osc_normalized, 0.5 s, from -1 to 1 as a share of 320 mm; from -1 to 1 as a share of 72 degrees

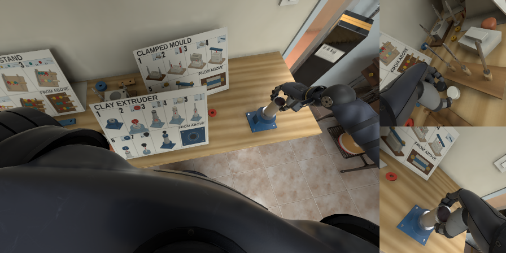R 538 -223 177, 0 0 -100, 81 58 1, 38, tips 14 19 124, 24 73 125, 5 72 125, -10 43 56, -22 41 51. L 91 656 65, 1 0 -100, -98 20 -1, 28, tips 15 -17 125, 15 -76 126, 6 -43 75, -10 -40 66, -21 -39 59. Base. Head 18 68. Camera 104 17 758, 36 12 -93, 31 -95 0

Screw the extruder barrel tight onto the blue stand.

[-0.001, 0.000, -0.003, 0.001, 0.002, -0.221, 0.51, 0.006, 0.019, -0.006, 0.000, -0.006, 0.000, 0.001, -0.007, -0.001, 0.000, 0.000, 0.000, 0.000, 0.000, 0.000, 0.000, 0.000, 0.000, 0.000, 0.000, 0.000, 0.40, 0.000, 0.000, 0.000, 0.000, 0.000, 0.000, 0.000, 0.000, 0.000, 0.000, 0.000, 0.000, 0.000, 0.000, 0.000, 0.000, 0.000, 0.000, 0.000, 0.000]
